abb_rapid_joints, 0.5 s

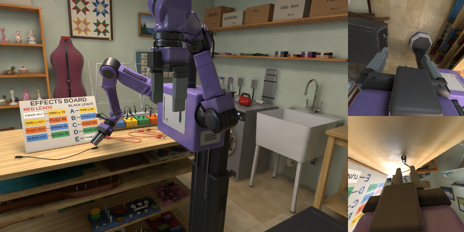R joints 124 12 -44 128 145 -88 46, 395 -441 902, 73 20 -66, -26 97 0, 24. L joints 170 -20 -47 94 59 -115 -7, 383 393 1304, 0 0 -100, 0 -100 0, 94. Torso joints 776. Base. Camera 644 861 1413, -50 -83 -26, -86 51 3
T_ROB_R: MoveAbsJ [123.6,11.6,-44.5,128.1,144.8,-87.7,45.6], vmax, fine, tool0;
T_ROB_R: g_MoveTo 24.3;
T_ROB_L: MoveAbsJ [169.7,-20.0,-46.6,93.5,59.2,-114.8,-6.7], vmax, fine, tool0;
T_ROB_L: g_MoveTo 94.0;
Set_torso [776.0];
Set_base [0.0,0.0,0.0];

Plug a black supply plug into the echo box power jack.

T_ROB_R: MoveAbsJ [127.2,-1.9,-40.3,117.3,145.2,-66.9,63.4], vmax, fine, tool0;
T_ROB_R: g_MoveTo 27.3;
Set_base [-0.1,0.0,0.0];
